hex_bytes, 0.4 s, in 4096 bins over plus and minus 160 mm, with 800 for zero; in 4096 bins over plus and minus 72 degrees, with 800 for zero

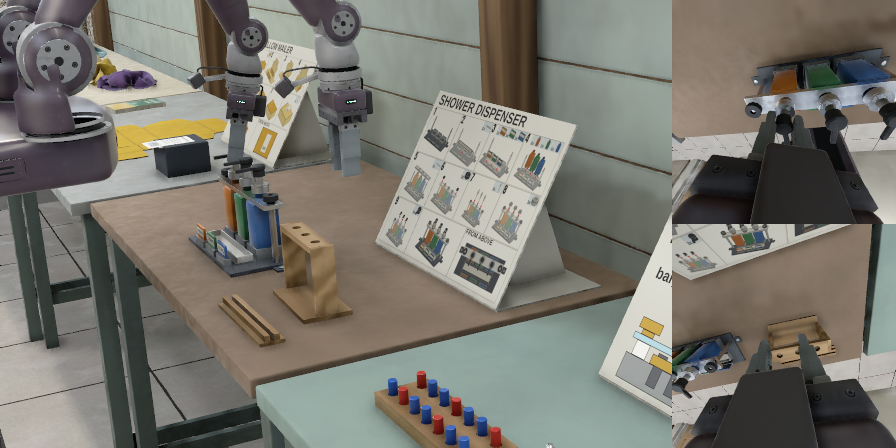R -14 404 1716, 0 100 0, 32 0 -95, 40. L -222 446 2049, -20 98 -1, 5 0 -100, 25. Base. Camera 615, -2 28 96, 100 7 0

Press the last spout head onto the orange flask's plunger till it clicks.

8048018028008008009447FA8027F8800800800D84800800800
